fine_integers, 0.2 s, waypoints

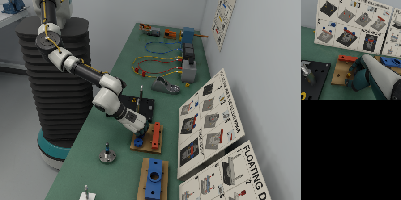R 403 -675 851, 26 32 -91, 85 -52 5, 16, tips 15 25 124, 15 68 126, 6 43 74, -10 40 66, -22 40 60. Base. Camera 272 -1353 1511, 19 79 -59, 98 -16 10
40347,-67462,85083,-25482,-14422,-5812,1554,1503,2539,12446,1537,6840,12562,614,4346,7427,-960,4010,6592,-2163,3951,5962,0,0,0

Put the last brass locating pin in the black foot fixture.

40247,-67407,85237,-25483,-14421,-5809,1569,1498,2597,12474,1524,6854,12560,613,4360,7394,-961,4014,6575,-2142,3954,5895,1,5,2
